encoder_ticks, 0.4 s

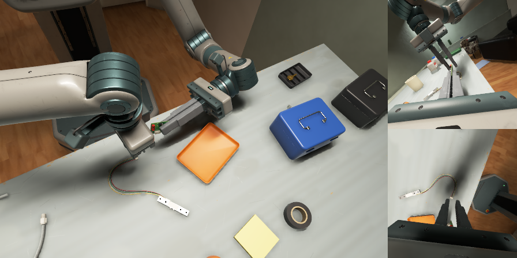R joints 87 2 -84 81 -90 97 151, 581 98 77, -7 -2 -100, -95 -31 8, 20. L joints 11 25 8 112 -80 77 -75, 554 184 82, 30 -94 -12, -90 -24 -38, 3. Torso joints 608. Camera 834 110 621, -42 23 -88, 33 94 9
3039,2070,1096,2971,1024,3157,3770,20,2175,2337,2136,3319,1140,2922,1193,3,608

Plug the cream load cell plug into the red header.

3045,2052,1053,2993,983,3172,3977,20,2175,2337,2135,3319,1139,2921,1194,0,608
